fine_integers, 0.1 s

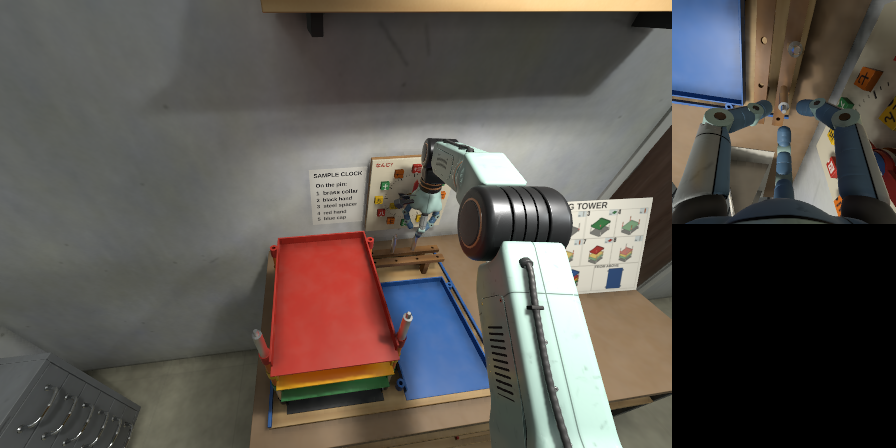R 622 -137 177, 0 0 -100, 94 -35 0, 32, tips 0 -24 146, 21 13 147, -21 12 146. Base. Head -8 40. Camera 58 199 710, 75 -10 -65, -13 -99 0
62220,-13686,17683,25832,17874,80,3244,0,-2397,14631,2128,1267,14706,-2059,1217,14647,0,0,0,-1321,7064

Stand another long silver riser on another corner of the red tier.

62221,-13686,16783,25829,17875,81,2596,0,-1997,14631,1629,967,14606,-1659,917,14647,-1,-11,-2,-1327,7066
